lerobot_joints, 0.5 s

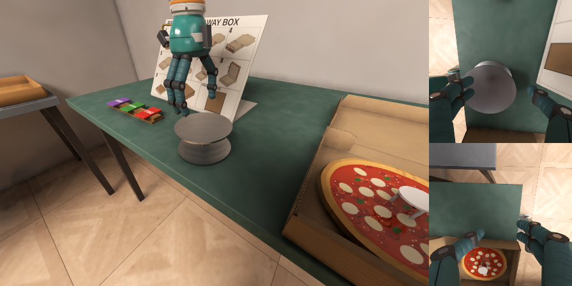R joints 94 108 -88 125 101 -76 -144, 338 -401 175, 1 0 -100, -100 1 -1, 54, tips 0 -36 145, 12 35 146, -12 35 146. L joints 116 69 -120 109 -73 55 46, 445 246 107, 0 -5 -100, 100 -7 0, 90, tips 0 54 145, 12 -53 147, -12 -53 146. Torso joints 471. Base. Head 31 37. Camera 182 44 235, 68 41 -61, 51 -86 0
{"right_j1.pos": 94.0, "right_j2.pos": 108.3, "right_j3.pos": -87.9, "right_j4.pos": 124.9, "right_j5.pos": 101.0, "right_j6.pos": -75.6, "right_j7.pos": -144.4, "right_grip.pos": 43, "right_thumb_x.pos": 0.0, "right_thumb_y.pos": -36.2, "right_thumb_z.pos": 145.4, "right_index_x.pos": 11.5, "right_index_y.pos": 35.3, "right_index_z.pos": 146.4, "right_middle_x.pos": -11.5, "right_middle_y.pos": 35.1, "right_middle_z.pos": 146.3, "left_j1.pos": 116.0, "left_j2.pos": 69.4, "left_j3.pos": -119.8, "left_j4.pos": 108.6, "left_j5.pos": -73.4, "left_j6.pos": 54.6, "left_j7.pos": 46.4, "left_grip.pos": 71, "left_thumb_x.pos": 0.0, "left_thumb_y.pos": 54.1, "left_thumb_z.pos": 145.5, "left_index_x.pos": 11.5, "left_index_y.pos": -52.9, "left_index_z.pos": 146.7, "left_middle_x.pos": -11.5, "left_middle_y.pos": -53.0, "left_middle_z.pos": 146.5, "t1.pos": 471.0, "forward.pos": 0.0, "left.pos": 0.0, "turn_left.pos": 0.0, "pan.pos": 30.9, "tilt.pos": 37.5}

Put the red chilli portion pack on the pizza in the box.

{"right_j1.pos": 94.2, "right_j2.pos": 108.5, "right_j3.pos": -87.7, "right_j4.pos": 125.0, "right_j5.pos": 101.1, "right_j6.pos": -75.7, "right_j7.pos": -144.4, "right_grip.pos": 43, "right_thumb_x.pos": 0.0, "right_thumb_y.pos": -36.5, "right_thumb_z.pos": 145.5, "right_index_x.pos": 11.5, "right_index_y.pos": 35.4, "right_index_z.pos": 146.3, "right_middle_x.pos": -11.5, "right_middle_y.pos": 35.1, "right_middle_z.pos": 146.1, "left_j1.pos": 114.9, "left_j2.pos": 81.2, "left_j3.pos": -122.9, "left_j4.pos": 104.0, "left_j5.pos": -72.9, "left_j6.pos": 57.2, "left_j7.pos": 31.1, "left_grip.pos": 72, "left_thumb_x.pos": 0.0, "left_thumb_y.pos": 54.4, "left_thumb_z.pos": 145.4, "left_index_x.pos": 11.5, "left_index_y.pos": -53.3, "left_index_z.pos": 146.6, "left_middle_x.pos": -11.5, "left_middle_y.pos": -53.4, "left_middle_z.pos": 146.4, "t1.pos": 470.0, "forward.pos": 0.1, "left.pos": 0.2, "turn_left.pos": 0.0, "pan.pos": 30.9, "tilt.pos": 37.5}
